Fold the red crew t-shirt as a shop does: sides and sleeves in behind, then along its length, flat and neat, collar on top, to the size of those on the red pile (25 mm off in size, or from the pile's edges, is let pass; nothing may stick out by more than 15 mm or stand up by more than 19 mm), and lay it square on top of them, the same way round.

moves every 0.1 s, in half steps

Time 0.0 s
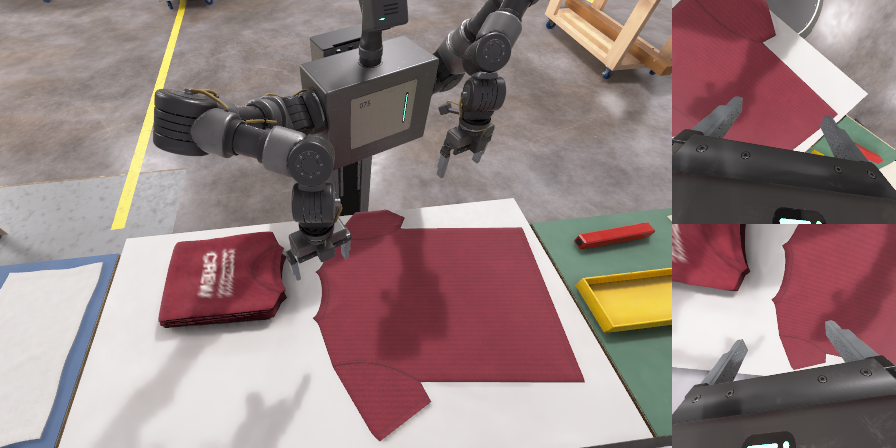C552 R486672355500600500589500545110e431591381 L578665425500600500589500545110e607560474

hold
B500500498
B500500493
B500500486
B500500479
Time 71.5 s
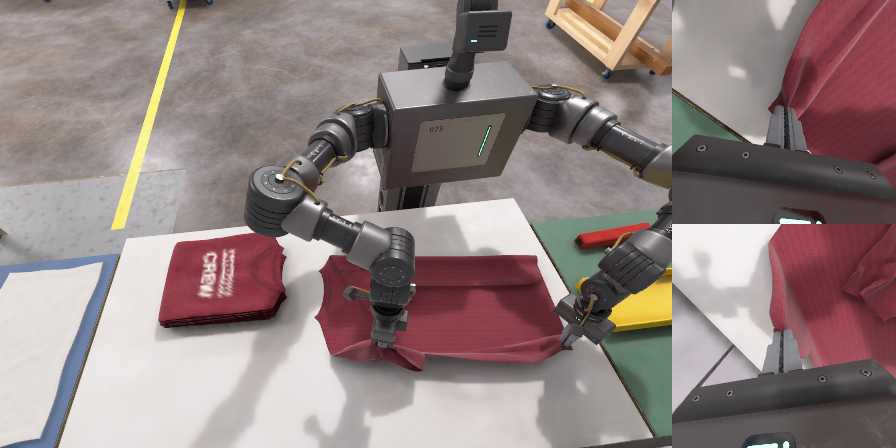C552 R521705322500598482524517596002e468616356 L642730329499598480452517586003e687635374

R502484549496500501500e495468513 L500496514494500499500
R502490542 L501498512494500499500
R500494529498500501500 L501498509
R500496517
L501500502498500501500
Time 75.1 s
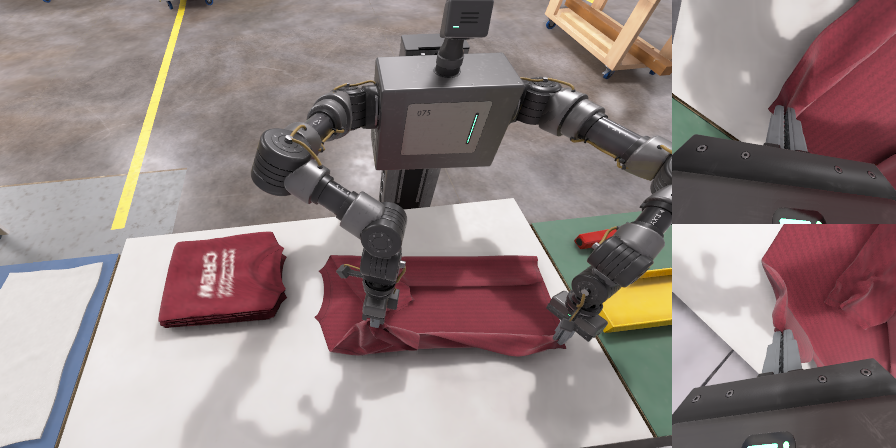C552 R517702333499598480526520594002e470613378 L638729330499597476454521586003e681635381

R528500469500494500500 L529500493500494500500 B491500491
R526500475500494500500 L527500497500494500500 B493500494
R524500482 L523500502 B495500496
R519498489 L519500504500496500500
R516498494500498500500 L513500505
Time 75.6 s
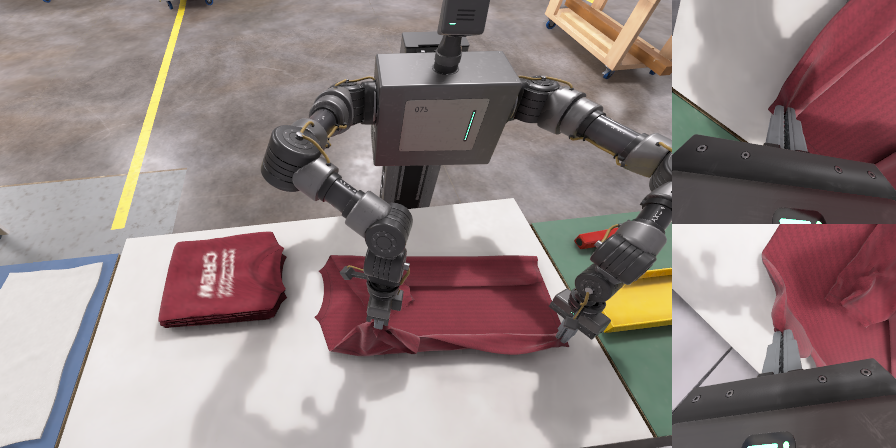C552 R519702332499598479525520595002e475613381 L641729331499597476452521585003e682635384

R511500495 L511500505
R505500497500498500500 L507500503
hold
hold
hold
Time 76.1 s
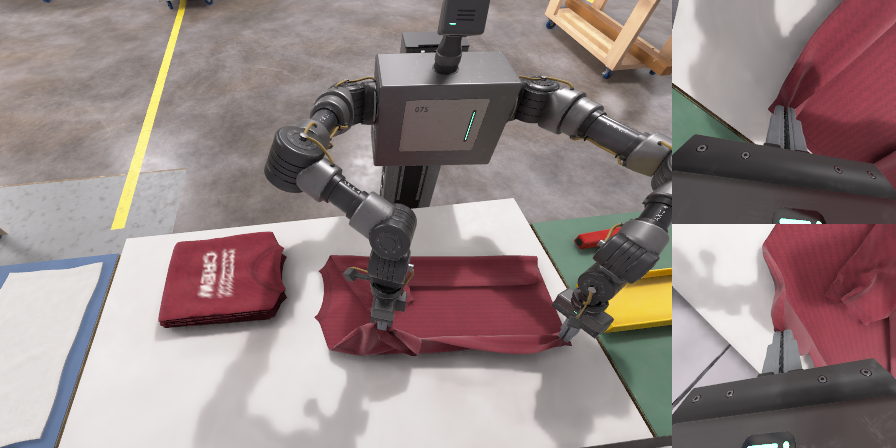C552 R521702331499598480524520595002e476613380 L642729331500597476452521585003e683635384

R500500500
hold
hold
hold
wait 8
R499500503
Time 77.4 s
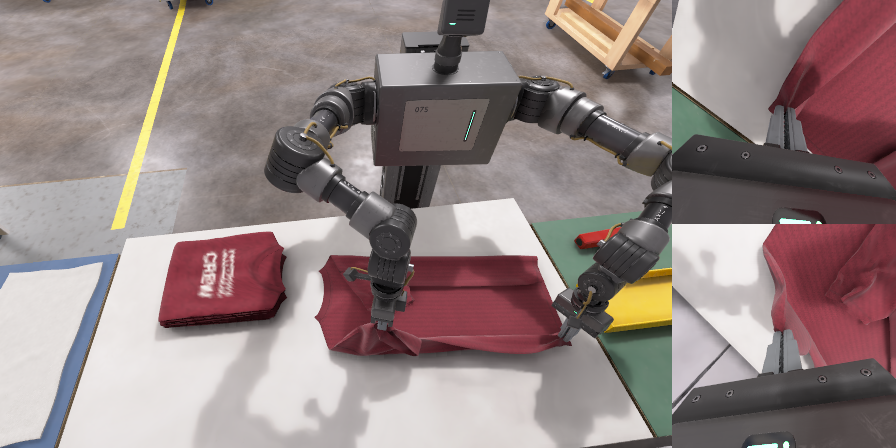C552 R521702331499598480524520595002e476613380 L642729331500597476452521585003e683635385

R500500507 L499500503
R501502516497500499500 L501500504497500499500
R500502524496500501500 L500500507496500501500
R499506534494500499500 L501500509493500500500
R501508540493500500500 L500500510493500500500
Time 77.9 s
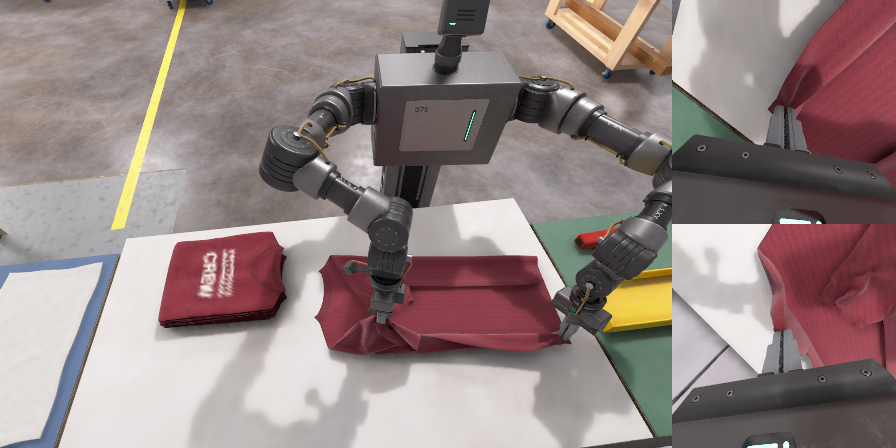C552 R521703336500597477524523594002e473613381 L642729333500596473452523584003e685635385

R501512545493500500500 L500500510491500501500
R501514548494500502500 L500502510491500501500
R501518548493500500500 L501502512491500501500
R501522548493500500500 L501504512492500498500
R500524546493500500500 L499504513492500498500
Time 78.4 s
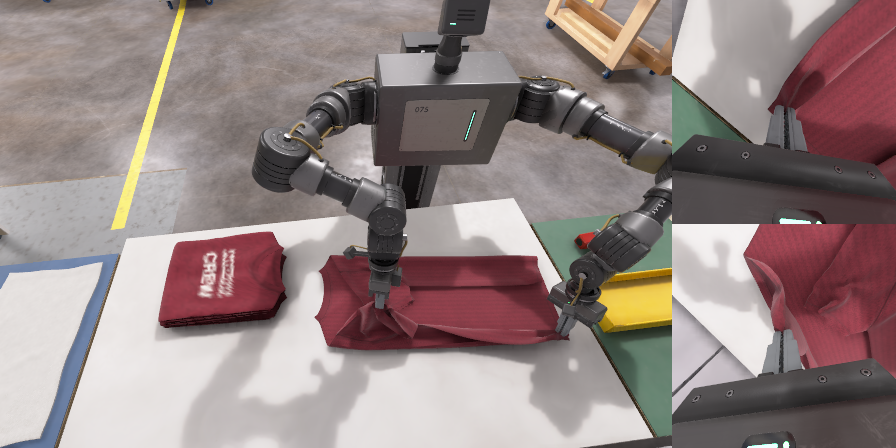C552 R521707347499596470524529593002e469615382 L642730335500594467452529583003e688636388

R500526546493500500500e499508498 L499504513493500500500
R501528545493500500500 L501504512491500501500
R503528544493500500500 L502506511491500501500
R502530542493500500500 L501506512493500500500
R501532540491500501500 L501506512493500500500
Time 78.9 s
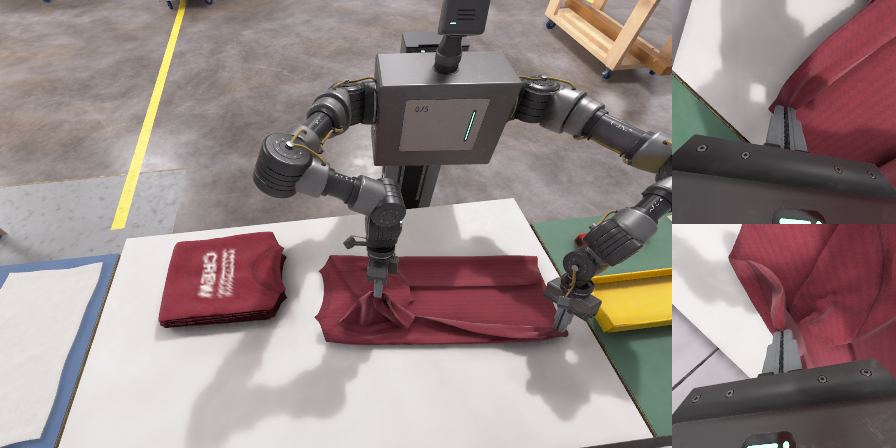C552 R521714358499593464524535591002e469618381 L642731338499592461452534581003e691638390

R500536539491500501500 L500506510493500500500
R500536536493500500500 L500508510493500500500
R500536536493500500500 L500508510493500500500
R501536533493500500500 L500508510493500500500
R501540533493500500500 L501508509493500500500
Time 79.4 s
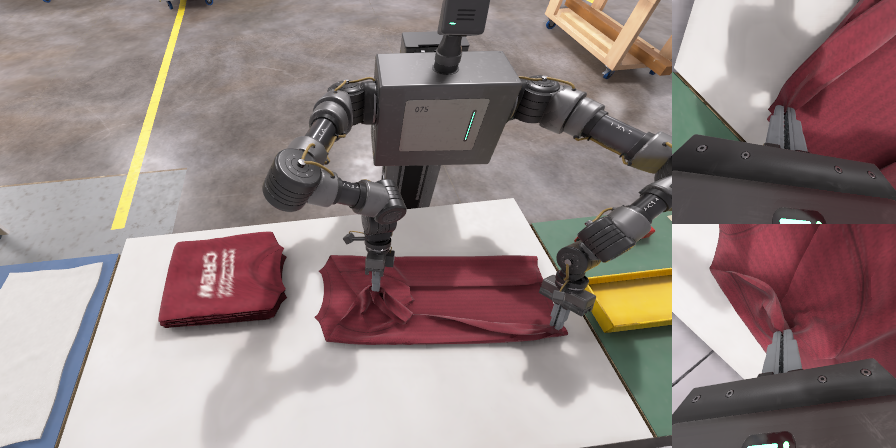C552 R521722366499591459524540588002e473626378 L642733340499590456452538579003e693640391

R501538531493500500500 L501508509493500500500
R501538526494500502500 L501508509493500500500
R501534523494500502500e537530487 L500508507
R501530519496500501500e529526490 L501508504496500501500
R500524514496500501500e523524494 L499506503496500501500
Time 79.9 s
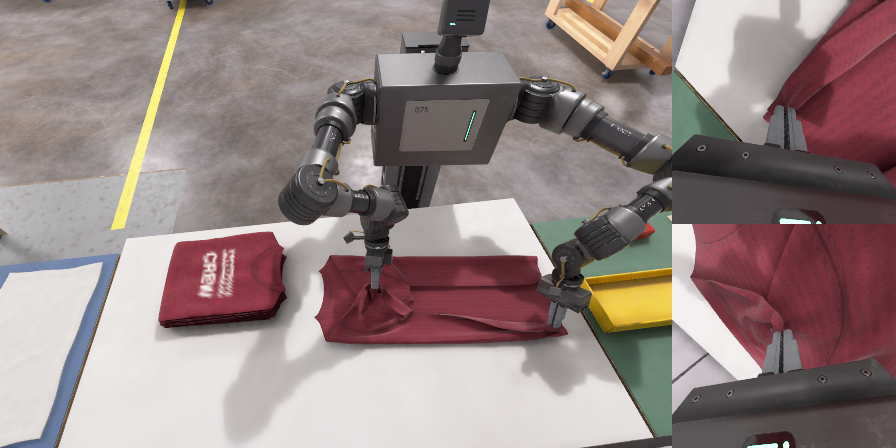C552 R521731372499589454524545586002e481634375 L642735342499587451452542577003e695643393

R498518508e515516497 L499504503
R499512506 L499502503
hold
hold
hold
hold
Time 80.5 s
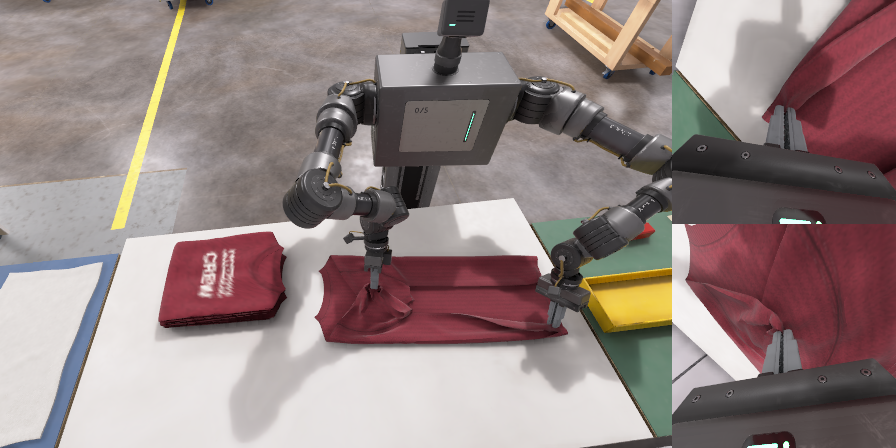C552 R521733373499588453524546586002e483636375 L642736342499587450452543576003e695644393

hold
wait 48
R499496506 L501496497
R500492510 L500494493
R500490514 L499490488
R501490516e530482494 L499490488
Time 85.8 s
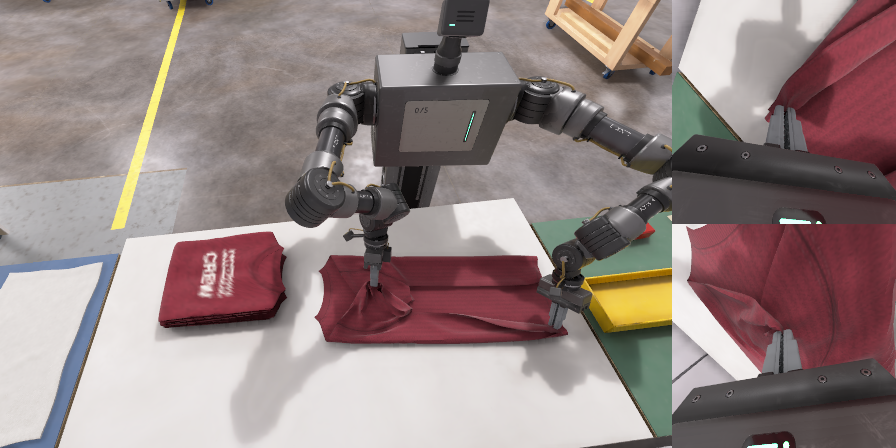C552 R521732374499588453524546586002e484635374 L642735341499587450452543576003e695643393

R501492516e535472495 L499492488
R500492514500500500512e535474495 L500494490500500500510
Re522486497
hold
L498498501
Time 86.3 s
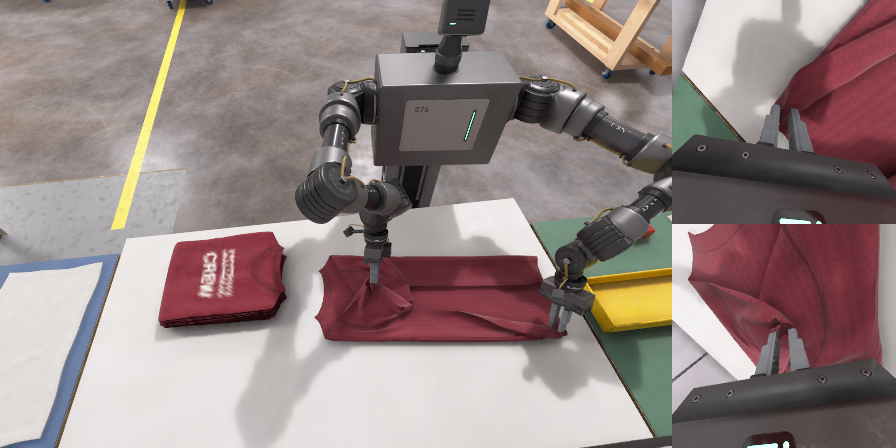C552 R521731377499588453524546586014e490631374 L642734339499587450452543576013e695642392

R500500500500500500516 L498498501499500498517
L500498500
R500498500 L500498500
hold
hold
hold
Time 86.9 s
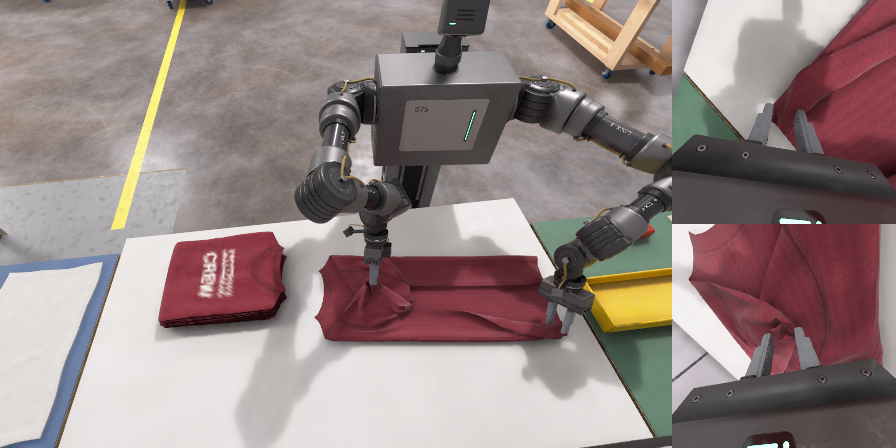C552 R521730377499588453524546586030e490631374 L642733339500587450452544576030e694642392

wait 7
R501498502 L500498500501500502500
R500496500503500501500 L500496500501500502497
R500492500507500500500 L498490501503500501500
R499490498509500499500 L496486501504500499496
R498488497515500497500 L490482500507498500500
